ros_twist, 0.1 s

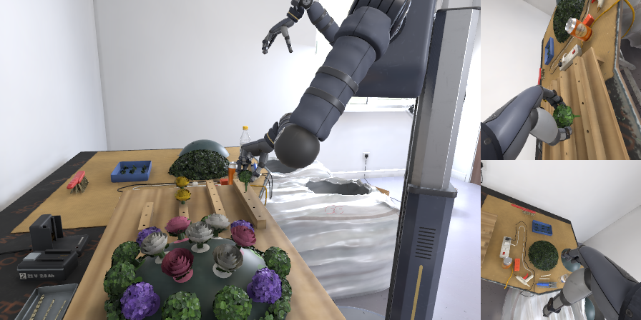R 456 -394 603, 0 0 -100, 100 0 0, 96, tips 15 -12 123, 21 106 124, 4 106 125, -13 107 122, -28 104 102. L 416 72 169, 26 42 -87, -87 49 -2, 40, tips 15 -19 124, 24 -74 125, 6 -74 125, -10 -41 58, -21 -41 52. Base. Camera 71 1004 471, 36 -90 -24, -93 -37 1

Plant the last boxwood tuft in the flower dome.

right_twist: {linear: {x: 0.000, y: 0.000, z: 0.000}, angular: {x: 0.00, y: 0.00, z: 0.00}}
right_gripper: {position: 0.096}
right_thumb: {thumb_x: 0.000, thumb_y: 0.000, thumb_z: 0.000}
right_index: {index_x: 0.000, index_y: 0.000, index_z: 0.000}
right_middle: {middle_x: 0.000, middle_y: 0.000, middle_z: 0.000}
right_ring: {ring_x: 0.000, ring_y: 0.000, ring_z: 0.000}
right_little: {little_x: 0.000, little_y: 0.000, little_z: 0.000}
left_twist: {linear: {x: -0.110, y: 0.181, z: 0.029}, angular: {x: 0.14, y: -0.38, z: 0.54}}
left_gripper: {position: 0.025}
left_thumb: {thumb_x: 0.000, thumb_y: 0.000, thumb_z: 0.000}
left_index: {index_x: 0.000, index_y: 0.000, index_z: 0.000}
left_middle: {middle_x: 0.000, middle_y: 0.000, middle_z: 0.000}
left_ring: {ring_x: 0.000, ring_y: 0.000, ring_z: 0.000}
left_little: {little_x: 0.000, little_y: 0.000, little_z: 0.000}
cmd_vel: {linear: {x: 0.000, y: 0.000}, angular: {z: 0.00}}
